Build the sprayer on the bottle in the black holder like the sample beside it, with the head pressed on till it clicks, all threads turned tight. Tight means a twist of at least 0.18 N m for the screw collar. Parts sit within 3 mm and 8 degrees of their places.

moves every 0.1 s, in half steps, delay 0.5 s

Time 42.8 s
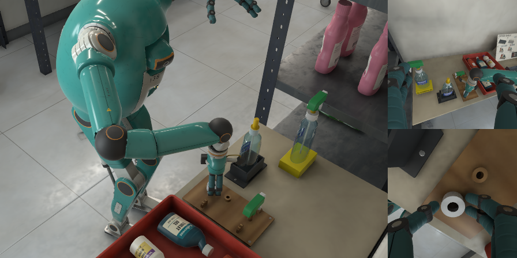C542 R529764472500600500504500400041t500471646i512528647m488528647e458697448 L537649532543543420413495451126t500575645i512426647m488426647e553633640

Rt500513496i500492497m500491497
Rt500520492i500487495m500485495
Rt500516494i500489496m500488496
R500498500i500488497
R500488500500498500500t500515495m500487497
R500472500i500487496m500487496
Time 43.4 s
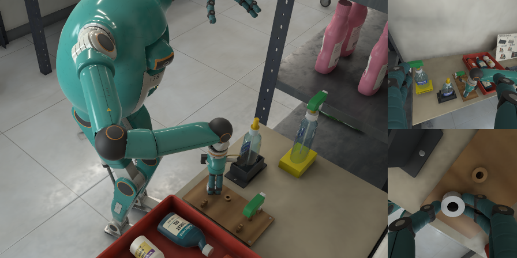C542 R529764472500600500504500400031t500475646i512523647m488524647e458697448 L537649532543543420413495451126t500575645i512426647m488426647e553633640

R502448502
R506424506500498500500t500516494m500486496
R514400509500484498500t500517494i500486496
R518388513500468500500
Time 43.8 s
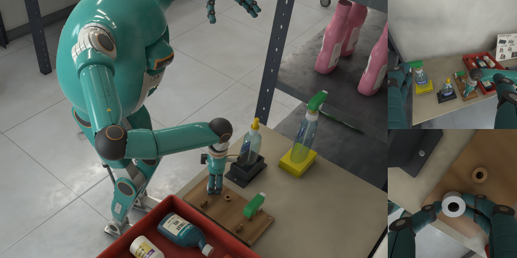C542 R528764472500600500504500400028t500477645i512522646m488523646e458697448 L537649532543543420413495451126t500575645i512426647m488426647e553633640

R525388517500458500500
R531394521500452500500t500519493i500485495m500484495
R537402525500448502500
R539410527500448502500i500484495e553448522
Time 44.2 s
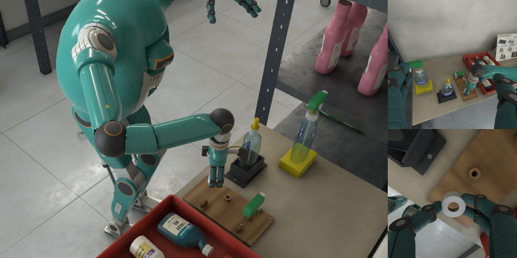C542 R529753472500600500506500400028t500477645i512522646m488523646e459692447 L537649532543543420413495451126t500575645i512426647m488426647e553633640

R543422528500448500500t500520493e549432524
R545430528498448498500e547436528
R547444530500450500500t500521492i500483494m500483494e549454532
R547456530500452500500e545460532
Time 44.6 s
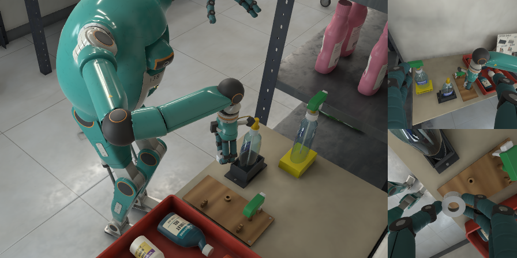C542 R533732475501600500529499404028t500477645i512522647m488523646e466683448 L537649532543543420413495451126t500575645i512426647m488426647e553633640

R541474527500456500500e539474531
R535484521500464498500
R523492515500474498500
R514500509500484500500
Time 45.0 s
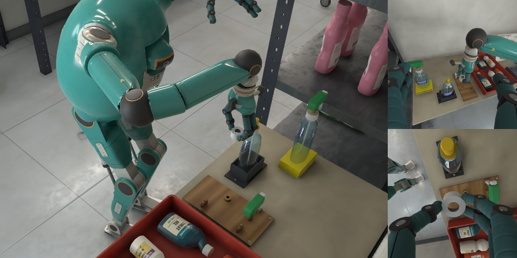C542 R544712482500600499568499426028t500477645i512522646m488522646e477670453 L537649532543543420413495451126t500575645i512426647m488426647e553633640

hold
hold
hold
R502502504
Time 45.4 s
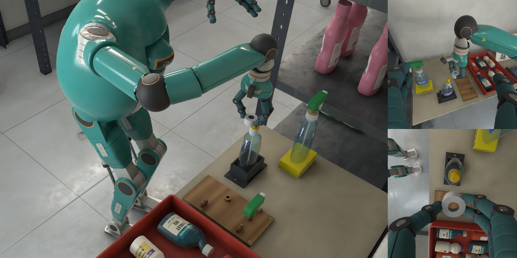C542 R553705487500600500587500452028t500477645i512522646m488522646e485664460 L537649532543543420413496451126t500575645i512426647m488426647e553633640

R506504510
R511506520
R513508526
R513512524
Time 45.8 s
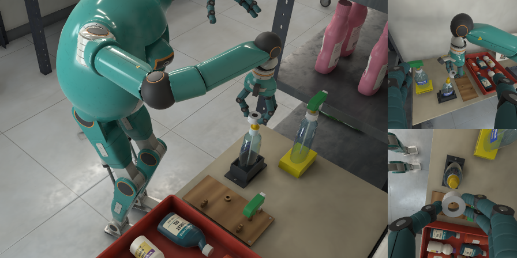C542 R554705489500600500591500458028t500477645i512522646m488522646e487664461 L537649532543543420413495451126t500575645i512426647m488426647e553633640

R511518516
R504522508500500498500
R502524502
R500518500
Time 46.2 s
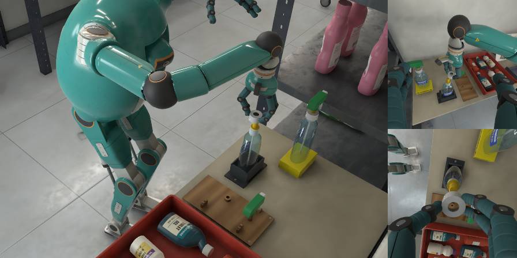C542 R556706491500600500591500458028t500477645i512522646m488522646e489665462 L537649532543543420413495451126t500575645i512426647m488426647e553633640

R500512500
hold
R500502500
hold
